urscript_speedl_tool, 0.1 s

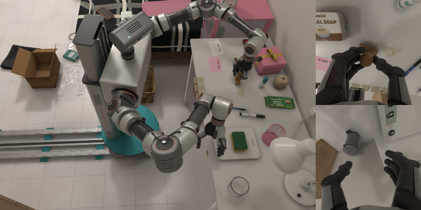R 260 1110 444, -12 89 -45, 97 0 -25, 80, tips 0 -50 145, 23 48 146, 0 48 147, -23 48 146. L 496 1153 912, 0 100 0, 19 0 -98, 22, tips 0 17 142, 23 -14 145, 0 -24 147, -23 -14 145. Base. Camera 1215, 2 85 52, 100 -2 0

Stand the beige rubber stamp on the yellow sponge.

speedl(in_tool([0.000, 0.000, 0.000, 0.00, 0.00, 0.00]), a=5) # right
rq_move(93) # right
set_thumb([0.000, 0.000, 0.000]) # right
set_index([0.000, 0.000, 0.000]) # right
set_middle([0.000, 0.000, 0.000]) # right
set_ring([0.000, 0.000, 0.000]) # right
speedl(in_tool([-0.008, 0.017, -0.117, 0.00, 0.00, 0.00]), a=5) # left
rq_move(240) # left
set_thumb([0.000, 0.025, 0.018]) # left
set_index([0.000, 0.000, 0.000]) # left
set_middle([0.000, -0.015, 0.008]) # left
set_ring([0.000, 0.000, 0.000]) # left
set_base([0.000, 0.000, 0.00])
